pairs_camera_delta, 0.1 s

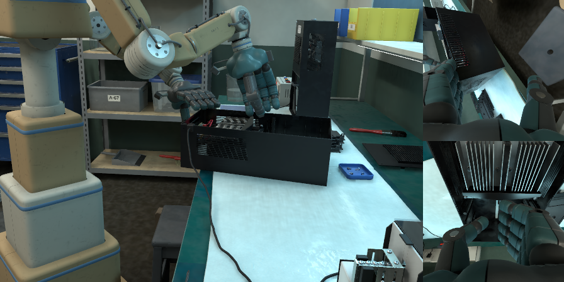R 150 -105 1244, 31 93 20, 26 -28 93, 23, tips 0 -26 180, 43 23 184, 14 23 184, -14 23 184, -43 23 184. L -51 -74 1499, 43 77 -48, -32 63 71, 156, tips 0 97 180, 43 -93 183, 14 -93 183, -14 -93 183, -43 -93 183. Camera 1225, 2 -95 -30

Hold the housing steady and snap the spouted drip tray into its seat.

R: position x=-1 y=+10 z=+3 rotation rx=+0.0 ry=-0.5 rz=-0.1 grip=+2 thumb thumb_x=+0 thumb_y=-1 thumb_z=+0 index index_x=+0 index_y=+1 index_z=+0 middle middle_x=+0 middle_y=+1 middle_z=+0 ring ring_x=+0 ring_y=+1 ring_z=+0 little little_x=+0 little_y=+1 little_z=+0 | L: position x=-1 y=+2 z=+2 rotation rx=+0.4 ry=-0.1 rz=+0.4 index index_x=+0 index_y=+0 index_z=+1 middle middle_x=+0 middle_y=+4 middle_z=+2 ring ring_x=+0 ring_y=+8 ring_z=+3 little little_x=+0 little_y=+0 little_z=+0
